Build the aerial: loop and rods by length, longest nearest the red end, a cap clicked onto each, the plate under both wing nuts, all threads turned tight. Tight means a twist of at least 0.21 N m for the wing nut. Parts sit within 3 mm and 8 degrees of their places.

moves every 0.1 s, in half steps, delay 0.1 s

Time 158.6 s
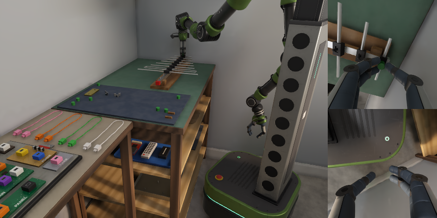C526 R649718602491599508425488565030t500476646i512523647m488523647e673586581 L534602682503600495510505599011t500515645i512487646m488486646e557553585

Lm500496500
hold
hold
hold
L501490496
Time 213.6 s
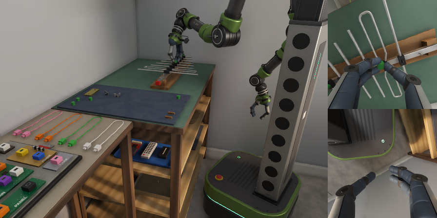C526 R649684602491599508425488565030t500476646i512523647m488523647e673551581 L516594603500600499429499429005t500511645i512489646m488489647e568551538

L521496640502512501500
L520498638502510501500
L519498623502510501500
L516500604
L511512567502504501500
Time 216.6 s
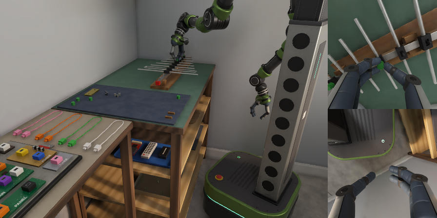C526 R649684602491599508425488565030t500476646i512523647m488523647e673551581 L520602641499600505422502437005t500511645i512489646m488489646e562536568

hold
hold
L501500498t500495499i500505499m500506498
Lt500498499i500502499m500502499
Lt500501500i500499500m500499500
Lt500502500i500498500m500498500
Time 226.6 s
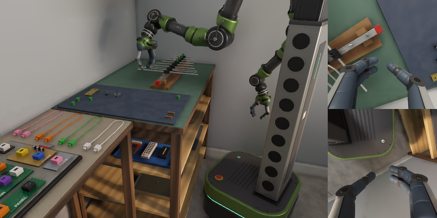C526 R649684602491599508425488565030t500476646i512523647m488523647e673551581 L475593565500600501421501438019t500519646i512482647m488482646e560551528

hold
hold
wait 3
L504500501
hold
hold
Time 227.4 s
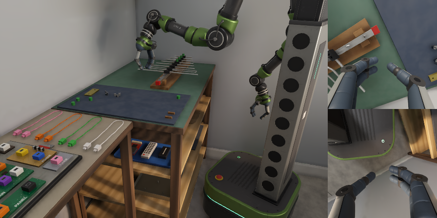C526 R649684602491599508425488565030t500476646i512523647m488523647e673551581 L475593564500600500421500438019t500519646i512482647m488482646e560551528

hold
hold
B497505495
B491513486
B484523476
L501498490500500500500 B478531467
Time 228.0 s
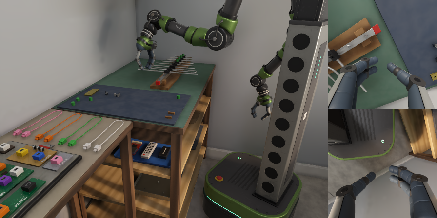C526 R650684597491599508427488567030t500476646i512523647m488523647e673551577 L475594565500600500420500441019t500519646i512482647m488482646e560551526

B473539459
B470546453
B467551448
B465554444
B465555443
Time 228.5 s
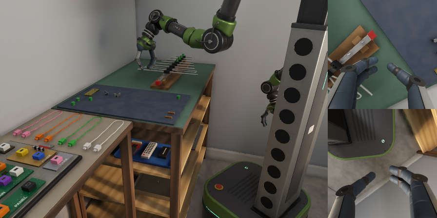C526 R654684565493599510439488579030t500476646i512523647m488523647e673551544 L476593562500600500411500455019t500519646i512482647m488482646e553551512

B465555443
B466553445
B468549449
B472543455
B476536462
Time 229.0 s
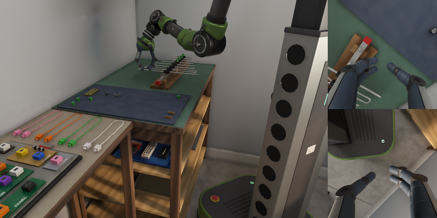C526 R651683526495599511457488589030t500476646i512523647m488523647e666551502 L477593560500600500403500474019t500519646i512482647m488482646e542551496

B480529470
B486520479
B493510488
hold
hold
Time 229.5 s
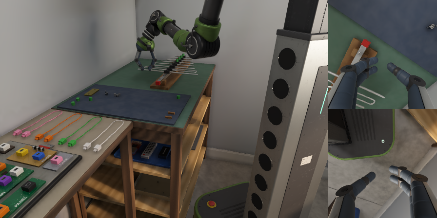C526 R648683511496599512465488593030t500476646i512523647m488523647e659551482 L477593559500600500402500483019t500519646i512482647m488482646e535551488

hold
hold
hold
hold
hold
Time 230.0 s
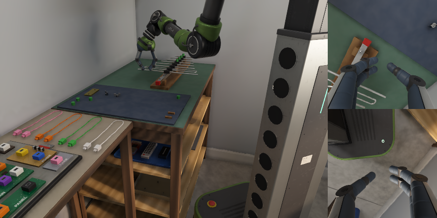C526 R648684511496599511465488593030t500476646i512523647m488523647e659551482 L477593560500600500402500483019t500519646i512482647m488482646e535551489

hold
hold
hold
hold
L501498498
L495498495
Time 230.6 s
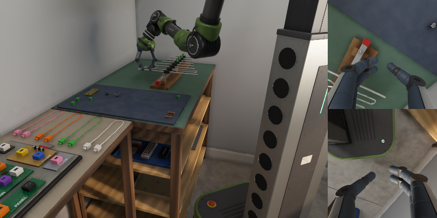C526 R648684511496599511465488593030t500476646i512523647m488523647e659551482 L477593560500600500402500483019t500519646i512482647m488482646e535551488

L485498488
L464498478
L443500464
L420500452
L398498438
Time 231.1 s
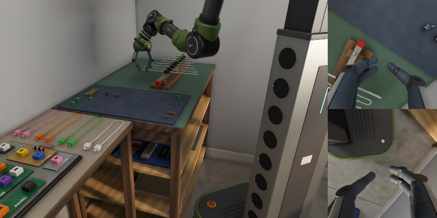C526 R648684511496599511465488593030t500476646i512523647m488523647e659551482 L471593557500600500402500483019t500519646i512482647m488482646e534551488

L384498430
L375498426
L373498423500502500500
L371498423
L371498423
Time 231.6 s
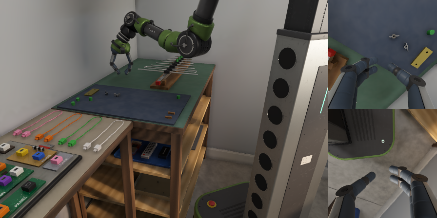C526 R648684511496599511465488593030t500476646i512523647m488523647e659551482 L446594542501600500401501483019t500519646i512482647m488482646e525550487

L373498423
L373498423
L373498425
L378508429
L393526435499502502500
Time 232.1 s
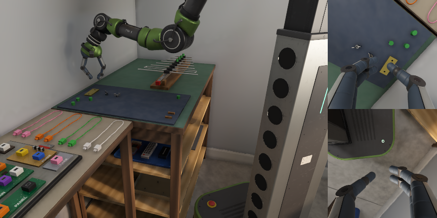C526 R648683511496599511465488593030t500476646i512523647m488523647e659551482 L416594525501600500401501484020t500519646i512482647m488482646e509544487

L420548450
L454560469
L483558487
L499542498
L502522501
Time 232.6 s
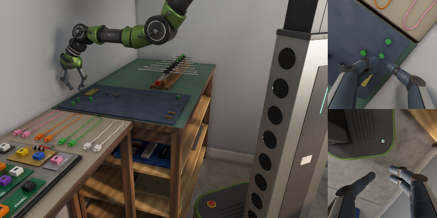C526 R648683511496599511464488593030t500476646i512523647m488523647e659551482 L399604515501600500401501484020t500519646i512482647m488482646e496537487

hold
L502502499
hold
hold
hold
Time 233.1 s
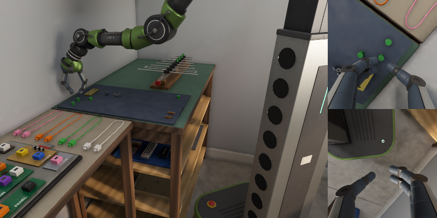C526 R648683511496599511465488593030t500476646i512523647m488523647e659551482 L399608515500600500401500484020t500519646i512482647m488482646e496537487

L505504495
L506514491501500502500
L505524489
L504528493
L503528497
